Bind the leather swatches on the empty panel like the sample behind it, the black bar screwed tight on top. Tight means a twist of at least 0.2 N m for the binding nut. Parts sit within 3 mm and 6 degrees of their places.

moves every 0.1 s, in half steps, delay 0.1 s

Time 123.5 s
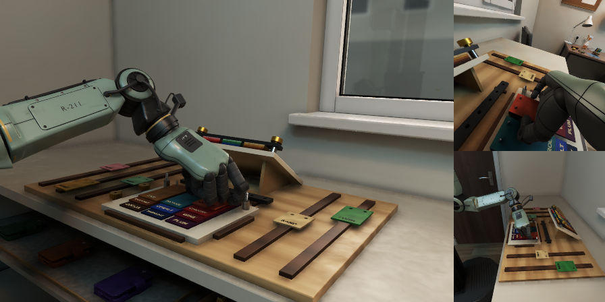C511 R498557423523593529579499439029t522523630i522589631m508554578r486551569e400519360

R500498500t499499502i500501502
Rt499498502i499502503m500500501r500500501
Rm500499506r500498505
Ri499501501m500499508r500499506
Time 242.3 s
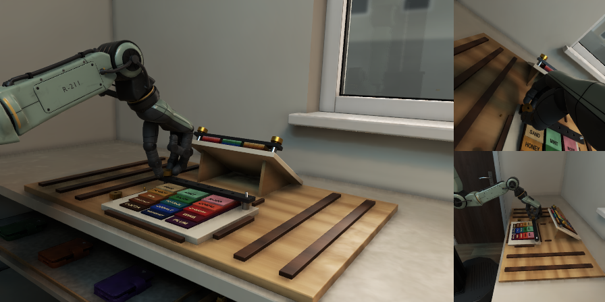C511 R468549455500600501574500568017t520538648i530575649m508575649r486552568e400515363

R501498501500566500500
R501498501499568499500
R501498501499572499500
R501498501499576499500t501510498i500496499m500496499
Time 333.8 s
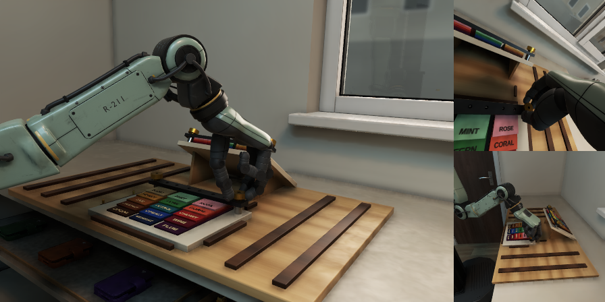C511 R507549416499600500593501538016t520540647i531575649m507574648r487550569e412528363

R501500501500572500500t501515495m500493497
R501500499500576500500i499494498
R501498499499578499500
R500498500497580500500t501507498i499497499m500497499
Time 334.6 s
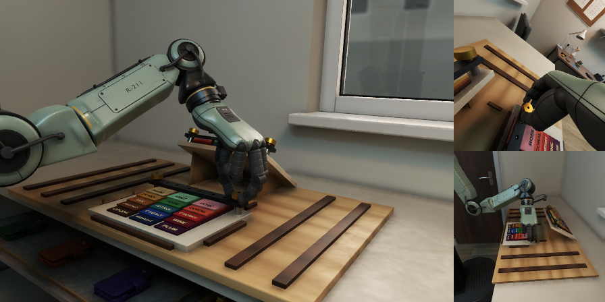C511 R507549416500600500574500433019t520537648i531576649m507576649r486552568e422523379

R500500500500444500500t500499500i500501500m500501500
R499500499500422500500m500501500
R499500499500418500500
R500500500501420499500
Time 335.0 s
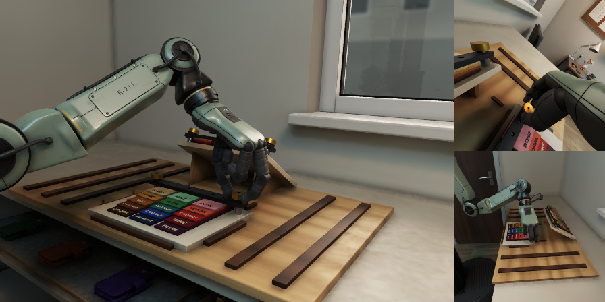C511 R507549416500600500591500459022t520536648i531577649m507577649r486552568e417525373

R501498501501424499500
R500498500501426499500t500498500i500501500m500501500r500498505
R500500500503428500500i500500501
R500500500503430500500
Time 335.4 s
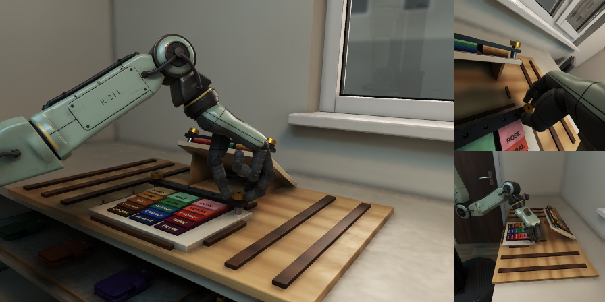C511 R507549416500600499599500516023t520536648i531578649m507577649r486552569e412528365

R500500500501430499500t500499500i500501500r501499504
R500500500500428500500t500499501i500501500m501501501r501499505
R500498500501428501500t500499501r500499505
R501498499501426501500t500499501m501501501r500499504
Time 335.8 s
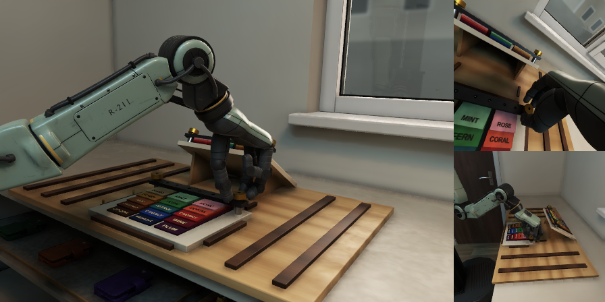C511 R507550416500600499576501564025t520534648i531578650m507578649r487549575e415528362

R501500499501422501500i500501500
R501498501501418501500r500500502
R501498501501416501500t500502500i500499500m500498500r500500501
R500500500500414500500t500505500i500496500m500495500
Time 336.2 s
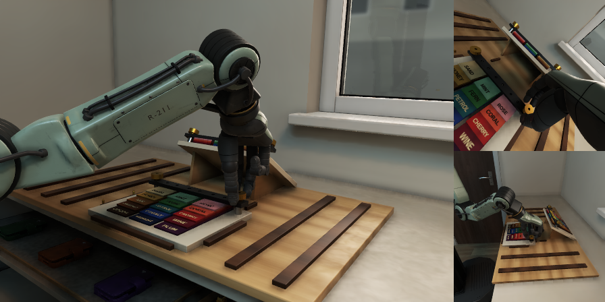C511 R507549416500600500527500596027t519533649i531580650m508579650r487548579e427524363

R500500500500416500500m500496500
R500498500501444501500t500504499i499500500m500499499
R501498501500476503500t501511497i499498499m500497498r500500497
Rt500503499i500498500m500499500r500500501
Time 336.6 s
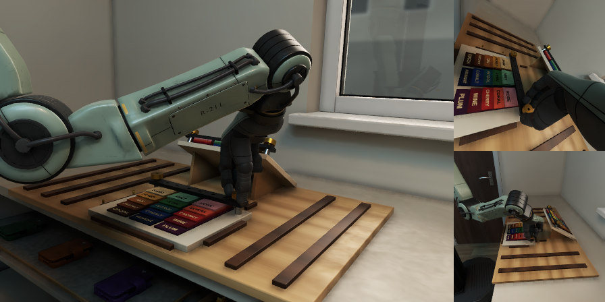C511 R507549416500600500472500596022t520535649i531576650m508575650r487548580e441517366

Rt500505499i500499500m500499500r500500501
R499498501500500500500t500512497i500496499m499495498r500500499
Rt501520494i499493498m499492497r500500496
R499500501500504500500t501517495i499495498m499493497
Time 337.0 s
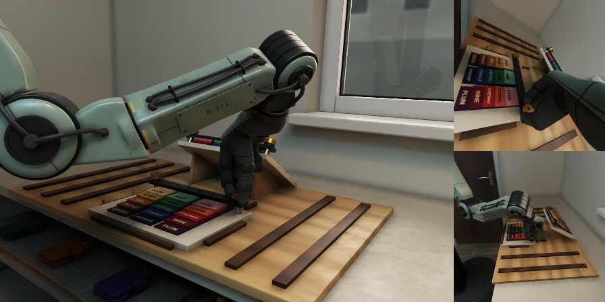C511 R507549416500600500469500595018t520537649i530574649m508575649r487548579e442517366

R499500501500534500500t501515496m500494498r500500496
R499498501500568500500t501513496i500497499r500500497
R499498501500584500500r500500497
R499500501500586500500t501512497r500501497
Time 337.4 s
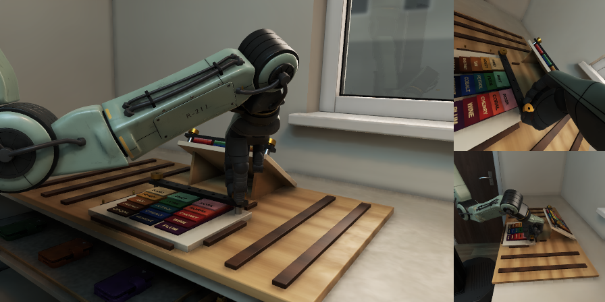C511 R507549416499600500502500600017t520538648i530573649m508575649r487548574e436520364

R499500501499584499500t501511497i499497499m500495498r500501497
R499498501500582497500r500501497
R499498501501578499500t500510497i499498499r500501497
R499498501500574500500
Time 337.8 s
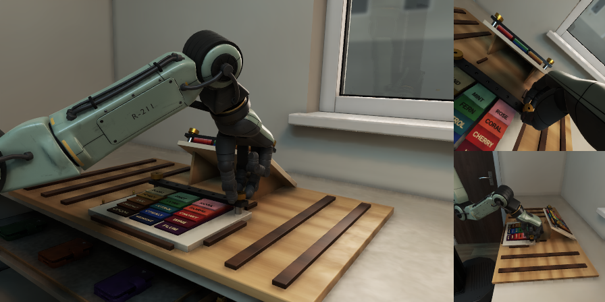C511 R507549416499600500560500580017t520538648i530574649m508575649r487550570e420526362

R500500500499572499500r500501498
R500500500499572499500t501511497i500496499m500493497r500502499
R500498500499570499500t501512496
R500498500499570499500t501513496i499495499m500492497
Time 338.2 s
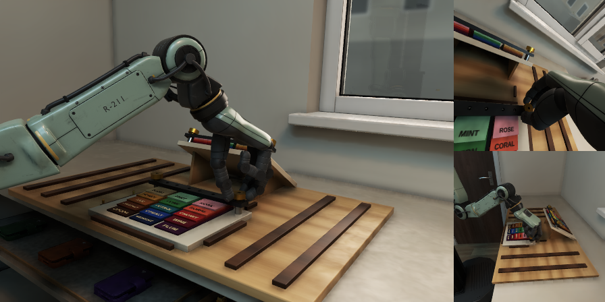C511 R507549416499600500593501536017t520538648i531574649m508575649r486552568e413528363

R500498500499572499500
R500498500500574500500
R499498499500574500500
R499498499500578500500t500508498i500497499m499495498
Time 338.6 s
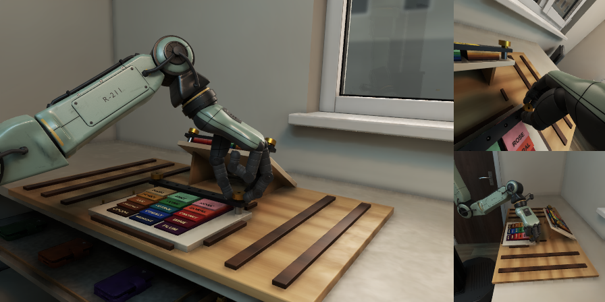C511 R507549416500600501598500482017t520538648i530574649m509575649r486552568e413527368

R500498500499582501500t500502500i500499500m500499500
R500498500499574501500t500499500i500501500m500501500
R500498500499546501500
R500498500500506500500t500500499i500501500m500501500
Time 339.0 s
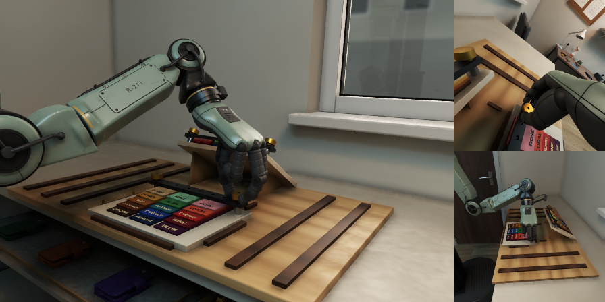C511 R507549416500600501574500432020t520537649i531575649m509577650r486552568e421523378

R500500500500460500500t500499500i500501500
R499500499500428500500t500498500i500502500m500502500
R499500499500418500500
R500500500500420500500
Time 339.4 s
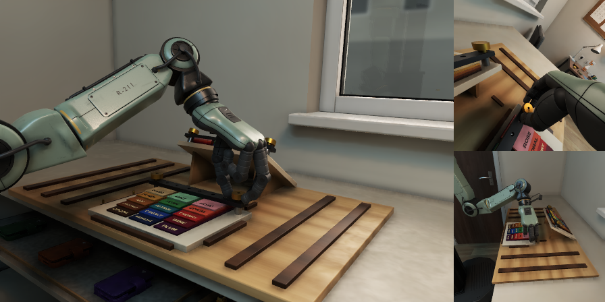C511 R507549416500600500592500460023t520535648i531577649m509578650r486552568e418525374

R500500500501422499500t500499500r500499502
R500500500501426499500t500499500i500501500r500497507
R500498500501428499500m500501500r500497508
R500498500503428500500t500499500i500501500r500498508
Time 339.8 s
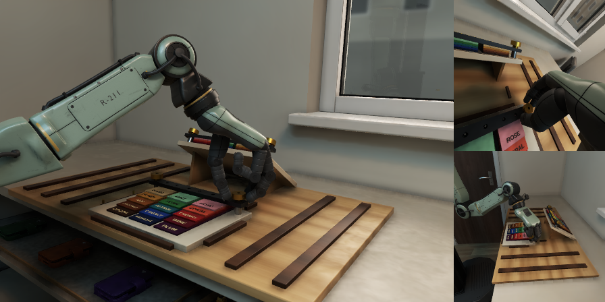C511 R507550416499600499599501517025t520534648i531578649m509579650r487550572e412528366

R500500500503430500500r500499505
R500500500501430499500t500499500i500501500r500500503
R500498500501428499500r500500502
R500498500501426501500
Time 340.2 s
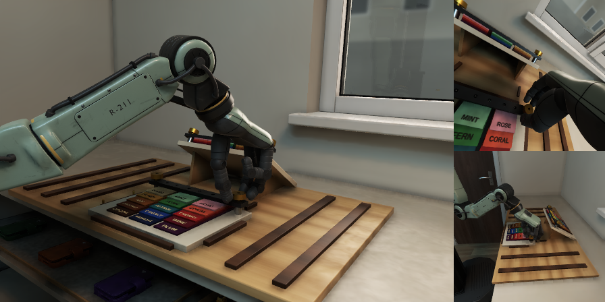C511 R507550416500600499576500565027t520533648i531579649m509580650r487549579e414528362

R501500499501424501500
R503500500501420501500
R501498501501416501500
R500498500500414500500t500502500i500498500m500497500
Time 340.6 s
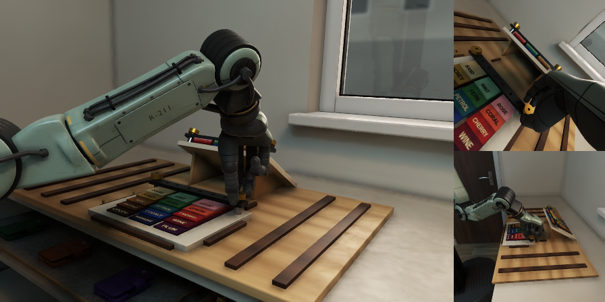C511 R507550416500600500526500597027t520533648i531579649m509580650r487549580e425525363

R500498500500414500500t500504500i500497500m500495500
R501498499501432501500
R501498501500464503500t500499500i500497500
R501500501499506501500t500507498i500499500m499498499r500500499
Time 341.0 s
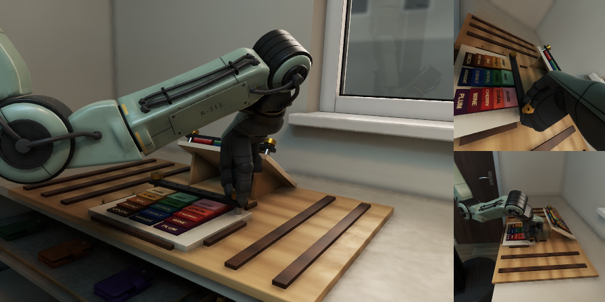C511 R507549416500600500472500596023t520534649i531577649m509575650r487549580e440518366

R499500501500552500500t501519495i499494498m499493497r500500497
R497500500500578500500t503530490i498489496m499488494r500500496
R497498500500586500500t503528490i498489496m499488495
R499498501500586500500i498488496m499487494r500500497
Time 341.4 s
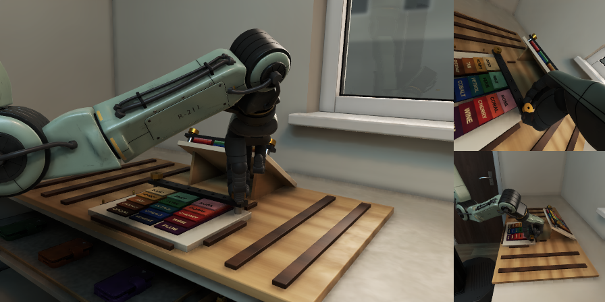C511 R507550416499600500512501599016t519539648i530574649m508574649r487549576e434521364

R499498501501582499500t504524492i499489497m500487495r500500497
R499498501500580497500t504521493i499490497m500489496r500500497
R499498501500576497500t503519494i499492498m500490497r500501497
R499498501501574499500t503515495i499494498m500493497r500501497
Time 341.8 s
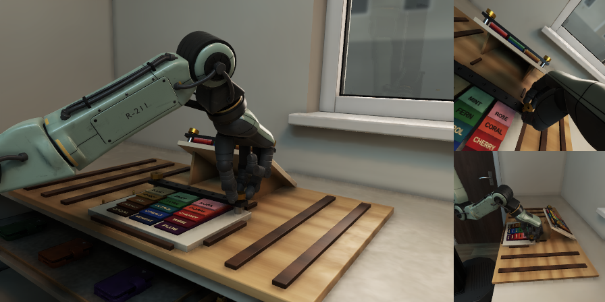C511 R507550416499600500567501574016t519539648i531574649m508573649r487549573e419527362

R499498501500572500500t503513497i499495499m500494498r500501497
R499498501499570499500t502510498i499496499m500495498r500501497
R499500501499570499500t502509498
R500500500499572499500t502507498i499497499m500496498r500501498
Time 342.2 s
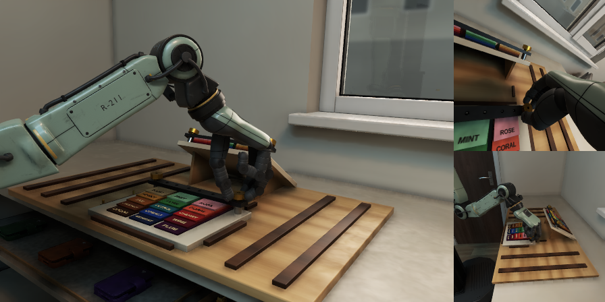C511 R507549416500600500596500529017t519538648i531575649m508574650r487550569e412528363

R500500500500572500500t502505498i499498499m500497498r500502499
R500500500500574500500t501504499
R501498501497578500500m500497499r500501500
R501498501497582500500t500502500i500499500m500499500r500499500
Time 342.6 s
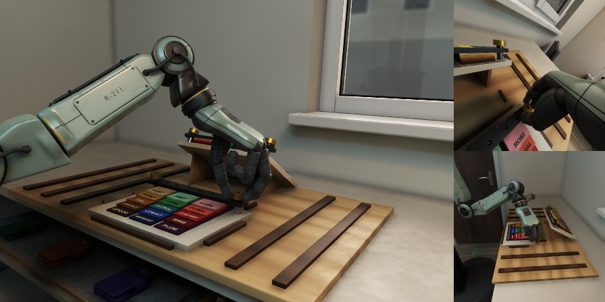C511 R507550416500600501596500473018t520537648i530576649m508573649r487552568e414527369

R500500500500582500500t500501500i501500500m500501500
R500498500500558500500t501500500i500501500m500501500
R500498500499524501500i500501500m500502500
R500500500499478501500t501500499i500502500
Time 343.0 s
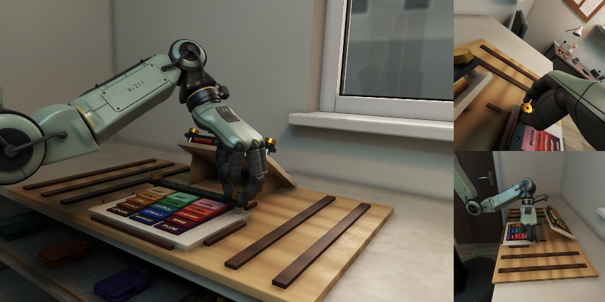C511 R507549416501600501572500431020t519536649i531576649m508574649r487551568e422523379

R500500500499436501500t501498499i500503500m500503500
R500500500500420500500i500502500
R500500500501420499500i500501500
R500500500501422499500m500502500r500498505
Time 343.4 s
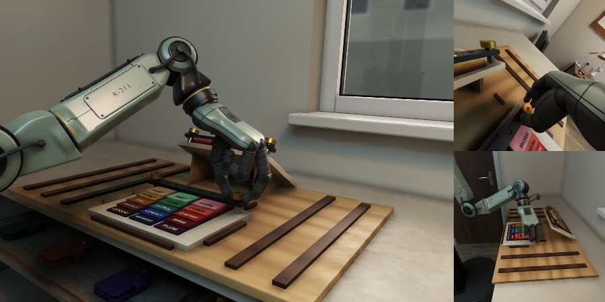C511 R507549416500600500595500469025t520534648i531579649m508577649r487551568e417526373

R500500500500424500500t499499501m500502501r500499506
R500498500501426499500r500500508
R499498499501428499500i500501501r500499507
R499500499503430500500
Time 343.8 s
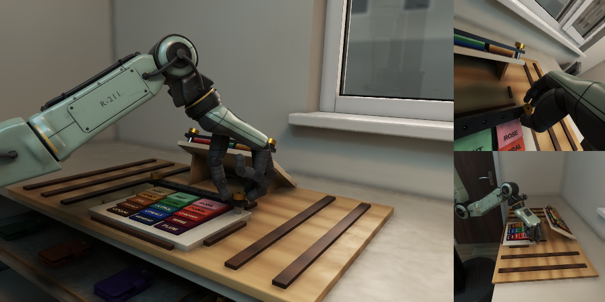C511 R507549416500600500597500525027t519533649i531579649m508579650r487550575e412528365

R500500500501430501500r500499503
R503500500500428500500
R501500499501428499500r500500501
R500500500501424501500
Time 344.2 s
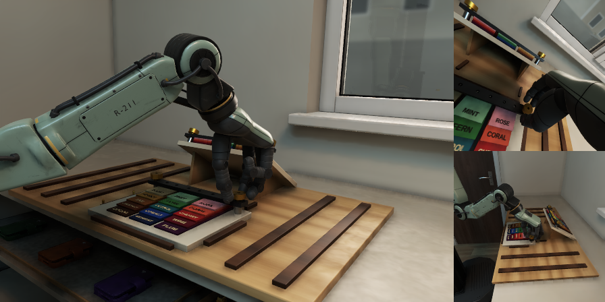C511 R507549416500600499570501571028t519533649i531580650m508580650r487549579e416527362

R500498500501422501500
R501498499501418501500
R500500500501414501500t500502500i500497500m500498500
R501500501501414501500t500501500i500498500m500499500
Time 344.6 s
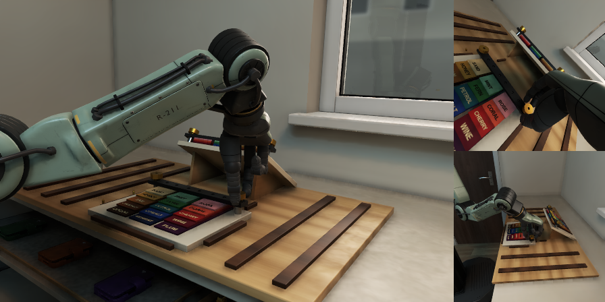C511 R507549416500600500516500599028t519533649i531580650m508580650r487549579e428524363

R500500500499422501500t501507499i500495499m500497499r500500499
R499498499499450501500t501508499i500496499m500496499r500500498
R500498500499480501500t501508498i499496499m500496499r500500497
Rt500509498i499496499m500496499r500500497
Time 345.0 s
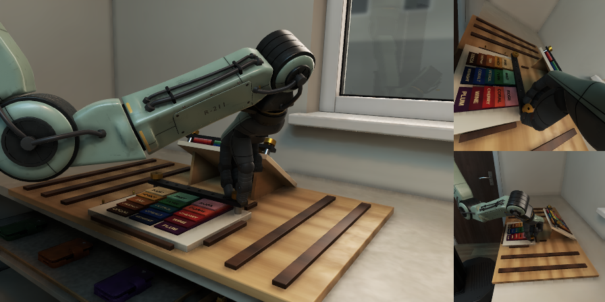C511 R507549416500600500470500595020t520537649i531575650m508576649r487549578e441517366

R499500501500500500500t500509498i499496499m500496499r500501497
Rt500510497m500495498r500501497
Rt500512497i500496499r500501497
R500498500500508500500t501513496i500496499m500494498
R499498501500540500500t501514496i500495499r500501497
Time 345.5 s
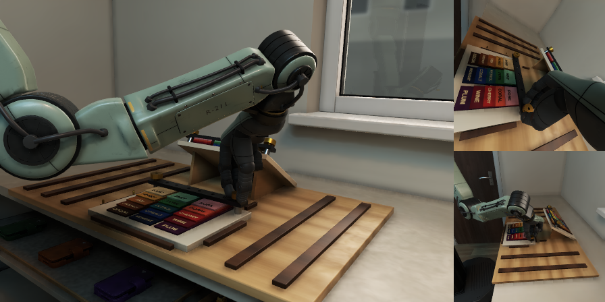C511 R507549416500600500469500595018t520537648i530573649m508575649r487550574e442517366

R499500501500572500500t501515496m500493498r500501497
R499500501500584500500r500501497
R499500501500586500500t500513497m500494498r500501497
R500500500501584499500t501511497i499497499m500495498
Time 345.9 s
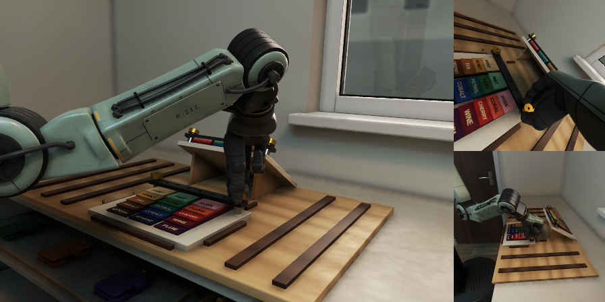C511 R507549416499600500513501599017t520538648i531573649m508575650r487551570e431522364

R500500500500580497500t501507498i499499499m500496498
R500500500499576499500t501505499i499500500m500497499
R500500500500574500500t500504499m500498499r500500501
R500500500501572499500t500506499i500498500m500496499r500499501
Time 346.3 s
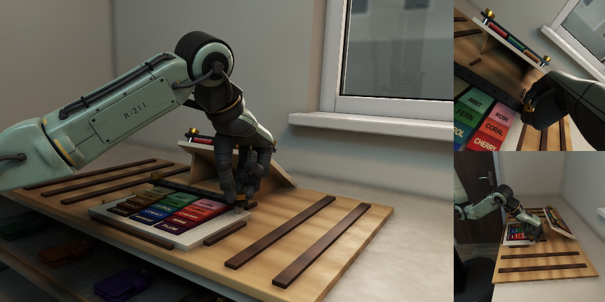C511 R507549416499600500568501573018t520538648i531574649m508576650r487552568e417527362

R500500500499570499500
R500500500499568499500
R500500500500570500500t501505499m499497499
R501500499500572500500t501503499i499499499r500500501
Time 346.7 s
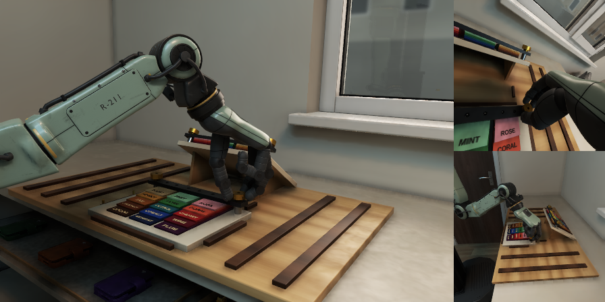C511 R507549416500600500596500528018t520538649i531574650m509576650r487551569e412528364

R501500499497574500500t501502499m500498499r500500502
R500500500497576500500i499499500r500499503
R500500500500578500500t501501500i500499500m501500500r500499501
R500500500500582500500t500501500i500499500m499500500r500500499
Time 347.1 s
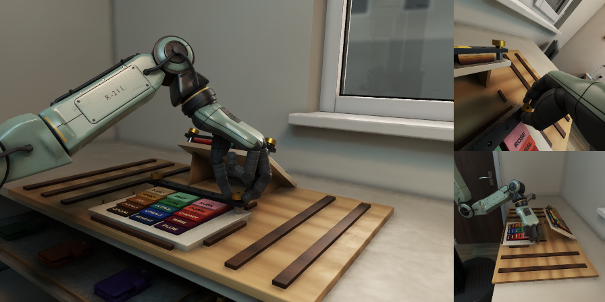C511 R507549416500600500596500472019t519537649i531575650m508575649r487550571e415526371

R501498501499570501500t501500500i500499500m499501500r500501498
R501500501499540501500i500501500
R500500500499498501500t500499500m500502500
R500500500499452501500t500499500i500502500m500502500
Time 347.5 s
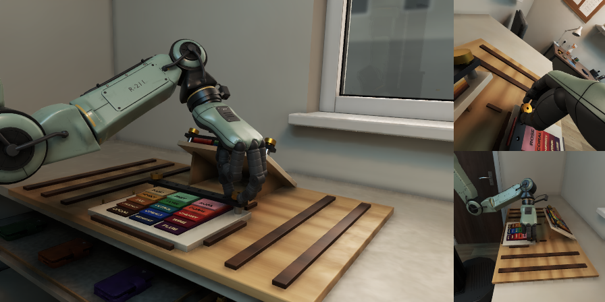C511 R507549416501600500572500430021t519535649i531576650m507575649r487551570e422522380

R499500499500424500500t500497500i500504500m500504500
R499500499500418500500i500503500m500502500
R500500500500420500500r500499502
R501500501503424500500m500501501r500498505
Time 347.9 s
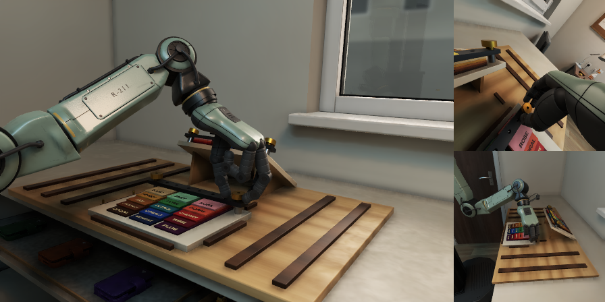C511 R507549416500600499596500471027t519533649i531579650m507579649r487551570e415526371

R500500500503426500500r500499506
R499500499501428499500m501501500r500499506
R500498500501430499500r500499505
R500500500503430500500
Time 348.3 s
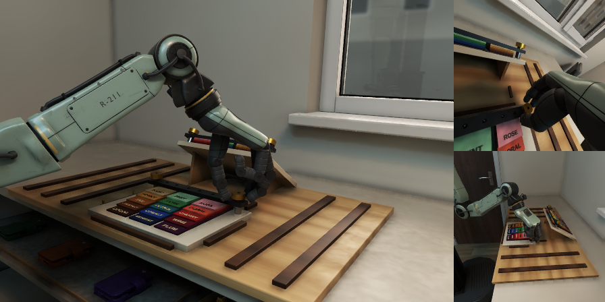C511 R507549416500600499596500526028t519533649i531580650m508580650r487549576e412528364

R501500499501428501500r500500502
R501500499501428501500
R500498500503426500500
R500498500500424500500
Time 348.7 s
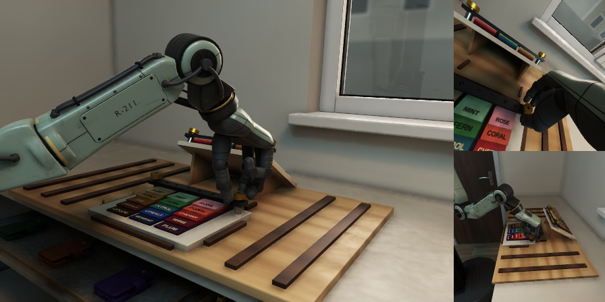C511 R507550416500600500569501572028t519533649i531580650m508580650r487548579e417527362

R501498501500420500500
R501500501501416501500t500501500i500498500
R501500499501414501500t500505500i500495500m500496500
R501498499500414503500
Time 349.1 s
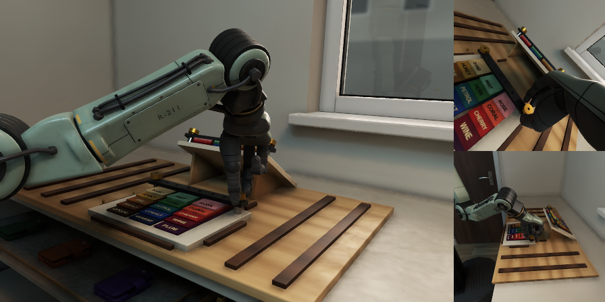C511 R507550416501600500515500599028t519533649i531579650m508580650r487548579e430523363

R499498499500436503500t500501500i500497499m500496500
R491500498500470503500t500505499i500492498m500500499
R488500495497516503500t501512497i500488497m499498499r500500497
R488500495497558503500t502519494i500485496m499495497r500500496
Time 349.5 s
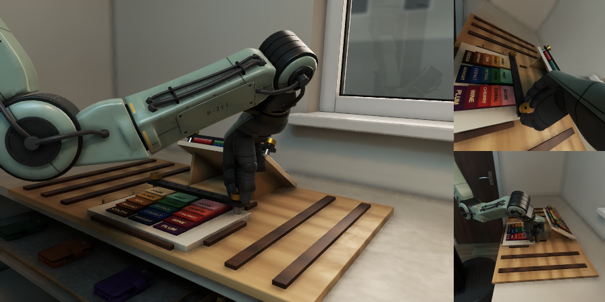C511 R508549417501600501471499596026t519534649i529582651m508576649r487548579e442517366

R491500495499580501500t504525492i499482495m499491497
R494500498500586500500t506523492m500494497r500500497
R495500503500584500500t506520493m500495498r500500497
R495498503500582500500t506516495i499490497m500497499r500500497
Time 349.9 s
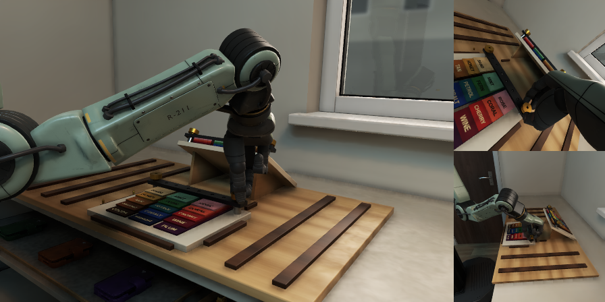C511 R507549416500600500523500597015t515540647i530575650m507572647r487549575e428524363

R496498504500578500500r500501497
R496498504500576500500t508515496i499491498r500501497
R496498504501574499500t509513497i498493498m500497499r500501497
R497498503501572499500t510511497m500498499r500501497
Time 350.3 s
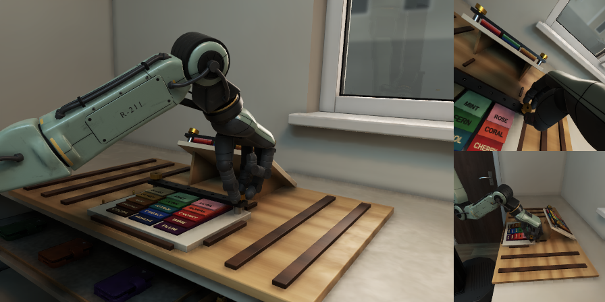C511 R507549416499600500574501568014t513540647i531574650m508572647r487549571e416527362

R499498504499572499500t510509498i498494498m500498500
R500500503499572499500t507508498i499495498m500498499r500501498
R500500503500572500500r500502499
R501500501500574500500t504510498i499496499m500497499
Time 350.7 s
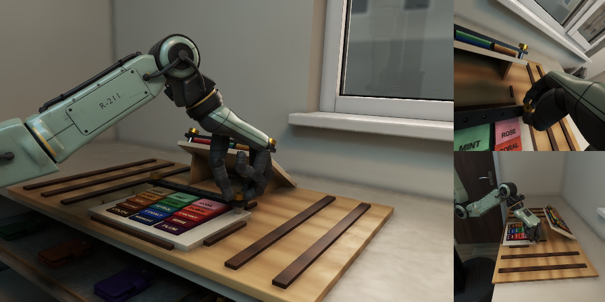C511 R507549416499600500598500521017t518538648i531574650m508574648r487550568e412528364

R501500501499578499500t503513497i499495499m500495498
R500498500499580499500t503511497i499496499
R500498500499584499500t500504499i500498499m500499499
R503500500499580501500t500499500i500500499m500501500
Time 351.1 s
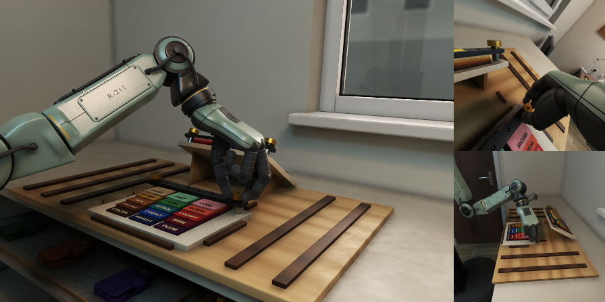C511 R507549416500600501593500464017t518539648i531574650m508575648r487552568e416526372

R503498500499554501500t501499500
R501498501500518500500t502499500i500501500m500502500
R500498500500470500500m500502500
R499500499499430501500t501499499i500502500m500502500
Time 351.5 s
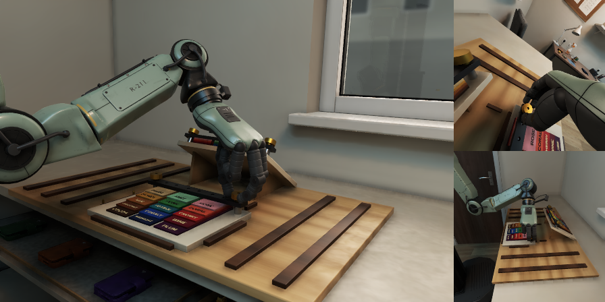C511 R507549416500600501573500431020t517536648i531575649m508576648r487552568e422522379

R499500499500418500500
R499500499501420499500
R500500500501422499500t501498501i500502501m500500501r500498504
R500500500501424499500m500501501r500499506
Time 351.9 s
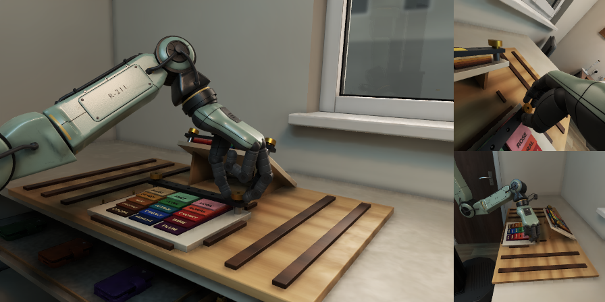C511 R507549416499600500598501480023t518535647i531577649m508578648r487552568e415527370

R500498500501428499500t501498501i500502501r500499506
R500498500501430499500m500502500r500499506
R501500499501430499500m500501501r500498505
R501500499501430501500r500498505
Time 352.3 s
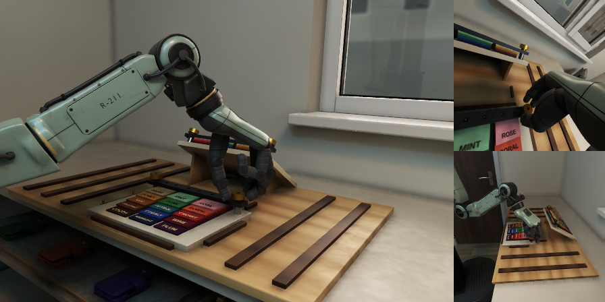C511 R507549416500600500594500535027t519533648i531579650m508579649r487550575e412528364

R500500500501430501500
R500500500503430500500
R500500500501426501500
R501498499500422500500
